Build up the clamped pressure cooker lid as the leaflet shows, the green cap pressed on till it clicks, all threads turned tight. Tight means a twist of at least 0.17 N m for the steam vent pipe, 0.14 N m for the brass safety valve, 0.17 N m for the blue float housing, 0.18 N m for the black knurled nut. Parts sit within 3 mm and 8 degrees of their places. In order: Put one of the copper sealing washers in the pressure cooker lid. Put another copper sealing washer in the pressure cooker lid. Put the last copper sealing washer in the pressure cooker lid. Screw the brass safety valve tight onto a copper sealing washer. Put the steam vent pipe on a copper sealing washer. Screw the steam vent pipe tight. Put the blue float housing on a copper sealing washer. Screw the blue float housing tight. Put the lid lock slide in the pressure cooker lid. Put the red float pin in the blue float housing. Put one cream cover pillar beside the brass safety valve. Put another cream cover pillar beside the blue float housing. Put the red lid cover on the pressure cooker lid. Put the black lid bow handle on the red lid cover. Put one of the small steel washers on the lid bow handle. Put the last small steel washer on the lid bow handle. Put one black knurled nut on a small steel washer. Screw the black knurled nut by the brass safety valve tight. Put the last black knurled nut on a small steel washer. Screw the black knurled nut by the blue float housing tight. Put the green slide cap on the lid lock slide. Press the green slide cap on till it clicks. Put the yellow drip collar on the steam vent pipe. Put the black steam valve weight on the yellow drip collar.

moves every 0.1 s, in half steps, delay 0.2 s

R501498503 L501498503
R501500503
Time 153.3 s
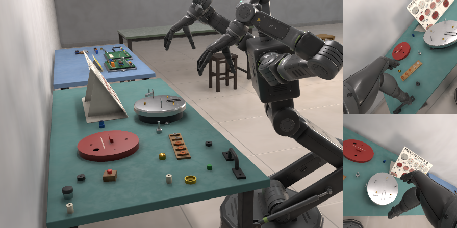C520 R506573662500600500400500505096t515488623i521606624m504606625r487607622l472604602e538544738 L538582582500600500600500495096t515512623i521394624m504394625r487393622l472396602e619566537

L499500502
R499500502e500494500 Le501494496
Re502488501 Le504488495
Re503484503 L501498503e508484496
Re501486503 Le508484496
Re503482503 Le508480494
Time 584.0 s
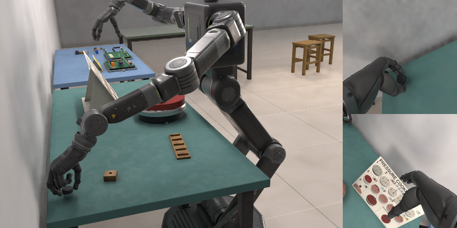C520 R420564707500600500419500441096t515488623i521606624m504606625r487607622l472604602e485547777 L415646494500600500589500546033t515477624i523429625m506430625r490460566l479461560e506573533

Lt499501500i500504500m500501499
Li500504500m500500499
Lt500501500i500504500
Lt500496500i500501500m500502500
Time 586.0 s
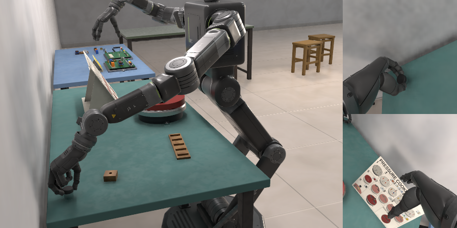C520 R420564707500600500419500441096t515488623i521606624m504606625r487607622l472604602e485547777 L415645494500600500589500546024t515474624i524436625m506435625r490459557l478459551e506573533

hold
hold
hold
hold
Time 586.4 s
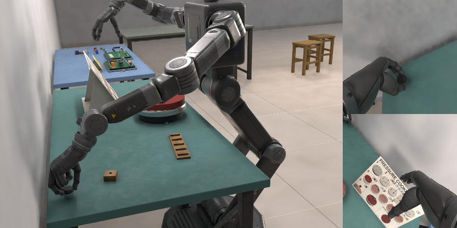C520 R420564707500600500419500441096t515488623i521606624m504606625r487607622l472604602e485547777 L415645494500600500589500546024t515474624i524436625m506435625r490457556l478458551e506573533

hold
L502496500
L502478502500502500500
L503454506500506500500t500487497e517470477
L508432525500512500500t500486496m500507497
L515422548500516500500t500485496i499507498m500508497
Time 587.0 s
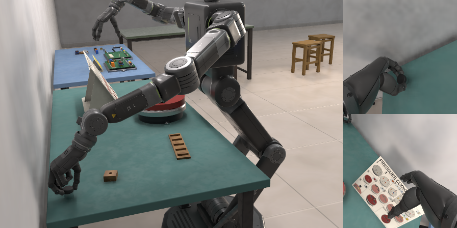C520 R420564707500600500419500441096t515488623i521606624m504606625r487607622l472604602e485547777 L416645494500600500589500545024t515474624i524436625m506435625r490457556l478458551e506572532

L524426575500522500500t501483496m500509497
L528434591500526500500
L532448602502528500500
L532456604502528500500i499508498m500509496
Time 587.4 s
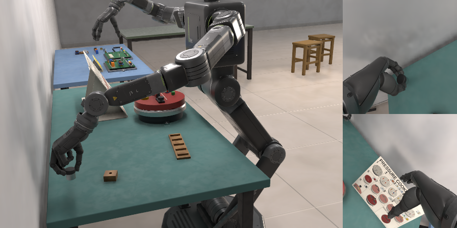C520 R421564706500600500419500441096t515488623i521606624m504606625r487607622l472604602e485546777 L418631502500600500593500536024t515474624i524436625m506435625r490457556l478458551e516564524

L531462609502530500500
L531464611502530500500e524482488
L531468613502530500500e517484491
L533472612500530500500e511488494
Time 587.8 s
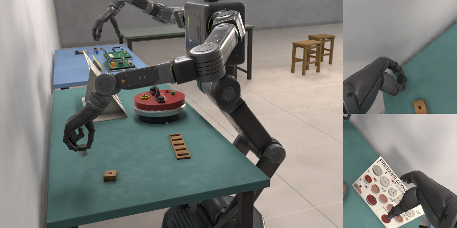C520 R421564707500600500419500441096t515488623i521606624m504606625r487607622l472604602e485546777 L424622523500600500599500517023t515474624i524436625m506435625r490457556l478458551e525560520

L531476613500532500500
L531476613502530498500
L533478612502530498500
L533480610502530500500
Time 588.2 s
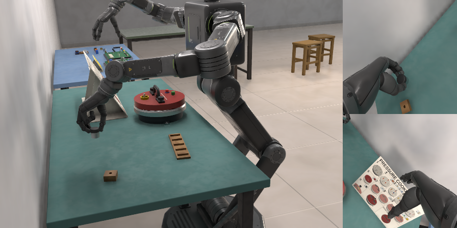C520 R421564707500600500419500441096t515488623i521606624m504606625r487607622l472604602e485547777 L430617546499600499600501496023t515474625i524437625m506435625r490457556l478458551e528558518

L531482613502530500500
L531482611502530500500e473498508
L533484612500530500500e467498511
L533484612500530500500e458498517
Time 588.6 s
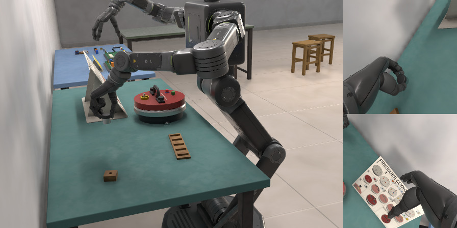C520 R421564707500600500419500441096t515488623i521606624m504606625r487607622l472604602e485546777 L437613568500600500597500475023t515474625i524437625m506435625r490457556l478458551e526558519

L533486612500530500500
L533488610502530500500
L533488610502530500500
L533488610500530500500
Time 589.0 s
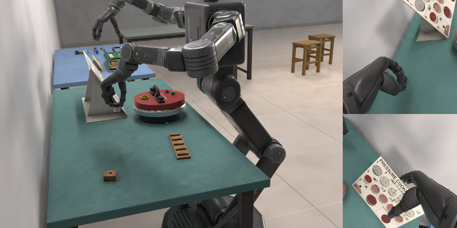C520 R421564707500600500419500441096t515488623i521606624m504606625r487607622l472604602e485547777 L443610591500600500590500456023t515474625i524437625m506435625r490457556l478458551e518558522

L533490610500530500500
L533492610502530500500
L533492610502530500500e430504557
L533494610500528500500e429502562
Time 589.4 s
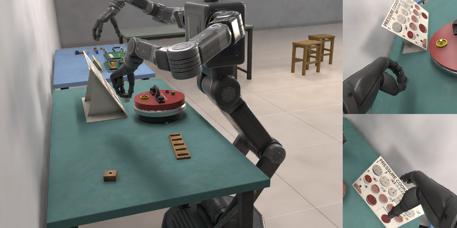C520 R421564707500600500419500441096t515488623i521606624m504606625r487607622l472604602e485547777 L450608614500600500578500438023t515474625i524437625m506435625r490457556l478458551e506560529

L533494612500530500500
L533498608500530500500
L532500602502528500500
L530504592502524500500
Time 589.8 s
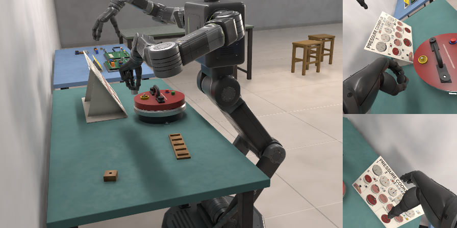C520 R421564707500600500419500441096t515488623i521606624m504606625r487607622l472604602e485547777 L456607636500600500564500423023t515474625i524437625m506435625r490457556l478458551e492561541

L526508577502520500500
L519512558500516500500
L511508531500510500500
L506502511
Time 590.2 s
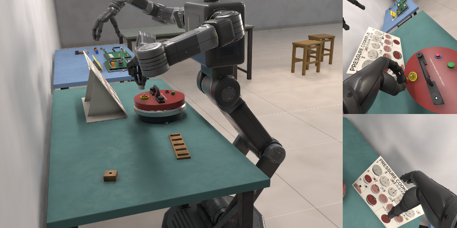C520 R420564707500600500419500441096t515488623i521606624m504606625r487607622l472604602e485547777 L462608656500600500549500413023t515474625i524437625m506435625r490457556l478458551e482564556

Lt502483495
hold
hold
L502510500
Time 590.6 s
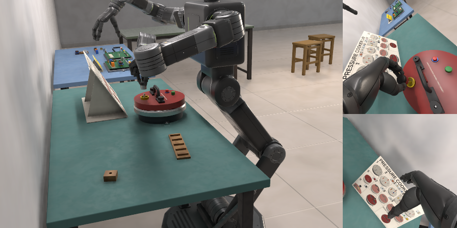C520 R421564707500600500419500441096t515488623i521606624m504606625r487607622l472604602e485547777 L463610660500600500546499411023t515474625i524437625m506435625r490457556l478458551e480565560

L502522500
L502526500
L502520498
L502512498
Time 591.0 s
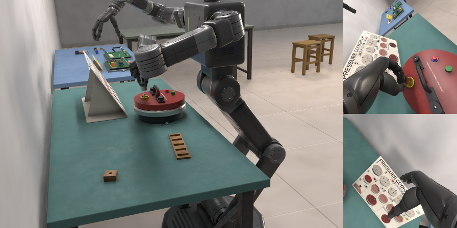C520 R421564707500600500419500441096t515488623i521606624m504606625r487607622l472604602e485547777 L463612660500600500546500411023t515474624i524436625m506435625r490457556l478458551e481567560

L502508498
L502506498e500498500
L502506498
L502504498
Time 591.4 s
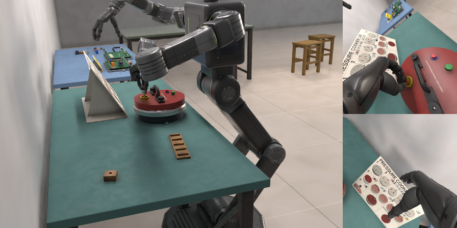C520 R421564707500600500419500441096t515488623i521606624m504606625r487607622l472604602e485547777 L463616660500600500546500411023t515474624i524436625m506435625r490457556l478458551e481569560

hold
hold
hold
L502504498
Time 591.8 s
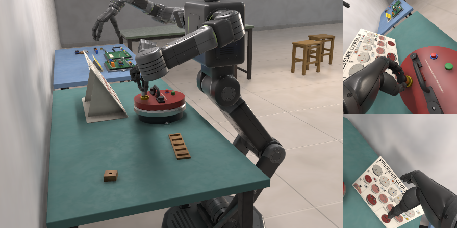C520 R421564707500600500419500441096t515488623i521606624m504606625r487607622l472604602e485546777 L463617660500600500546500411023t515474624i524436625m506435625r490457556l478458551e481569560

L502510498
L502512498
L500508500t501487497i498506498m500506498
Lt500496499i499502499m500502499
L502498500t500501500i500499500m500499500
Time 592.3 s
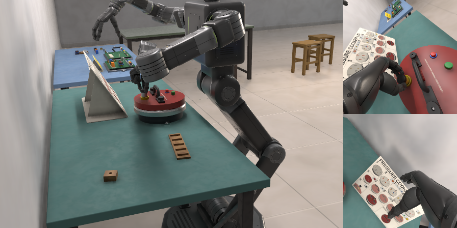C520 R421564707500600500419500441096t515488623i521606624m504606625r487607622l472604602e485546777 L464619660501600500546500411023t515474624i524436625m506435625r490457556l478458551e482570560

L502496498t500501500i501499500m500499500
Lt500501500i500498500m500498500
Lt500502500i500498500m500498500
Lt500505500i500493500m500495500r500501501l500501501
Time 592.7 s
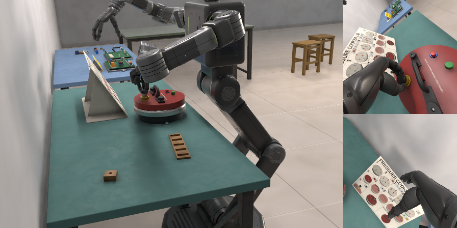C520 R421564707500600500419500441096t515488623i521606624m504606625r487607622l472604602e485546777 L463619660500600500546500411027t515476625i524435625m506433625r490457556l478458551e482570560

Lt500507500i500491500m500493500r500500503
Lt500504500m500494500r500501504l501502505
Lr500503504l501501504
Lr500502505
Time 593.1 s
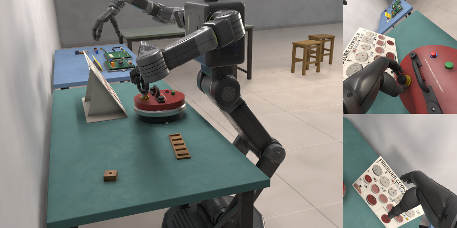C520 R421564707500600500419500441096t515488623i521606624m504606625r487607622l472604602e485546777 L463619660500600500546500411038t515480625i524428625m506428625r490458557l478459552e482570560

L502486498t500504500i500496500m500496500r500500504l500500502
L502466498t500509500i500491500m500491500r500499503
L502440490r500500502l500500502
L503424477r500500502
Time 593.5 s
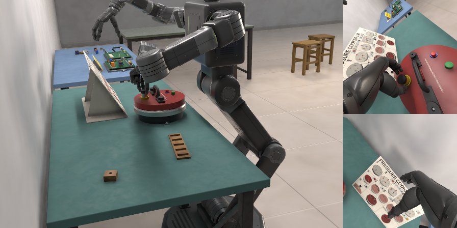C520 R421564707500600500419500441096t515488623i521606624m504606625r487607622l472604602e485546777 L463619660500600500546500411044t515483625i524424625m506424625r490460563l479460556e482570560

L504420459l500500502
L505424439r500500501
L504434420
L504448410l501500501e549458422
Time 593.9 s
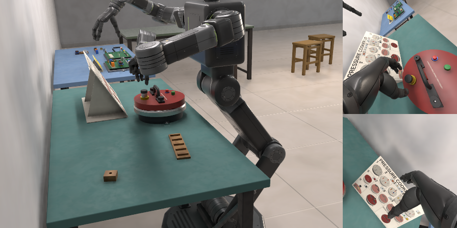C520 R421564707500600500419500441096t515488623i521606624m504606625r487607622l472604602e485546777 L464605656500600500546500411060t515491625i524416625m506416625r490459566l478461558e482562556

L506462406
L506474408
L505490416
L504508431
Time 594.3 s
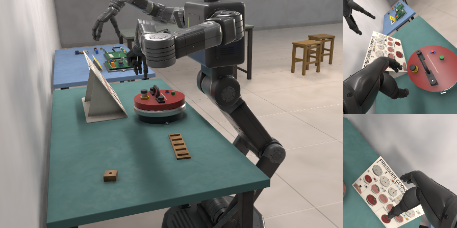C520 R421564707500600500419500441096t515488623i521606624m504606625r487607622l472604602e485547777 L464594639500600500546500411060t515491625i524416625m506416625r490459566l479461560e491554541

L503518453
L503512477
hold
hold
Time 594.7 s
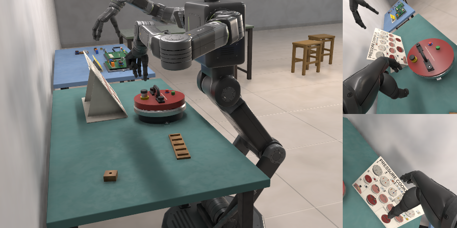C520 R421564707500600500419500441096t515488623i521606624m504606625r487607622l472604602e485547777 L465595625500600500546500411060t515491625i524416625m506416625r490459566l479461560e502554531

hold
hold
hold
hold
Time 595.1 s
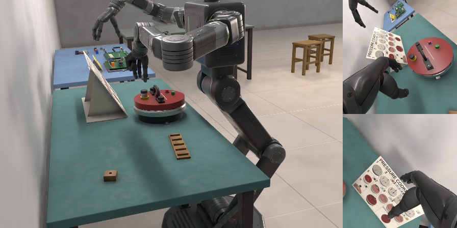C520 R421564707500600500419500441096t515488623i521606624m504606625r487607622l472604602e485547777 L465595625500600500546500411060t515491625i524416625m506416625r490459566l479461560e503554530

hold
hold
hold
hold
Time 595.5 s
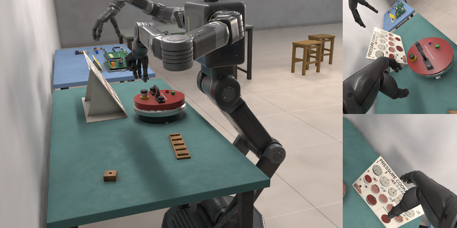C520 R421564707500600500419500441096t515488623i521606624m504606625r487607622l472604602e485547777 L465595625500600500546500411060t515491625i524416625m506416625r490459566l479461560e503554530

hold
hold
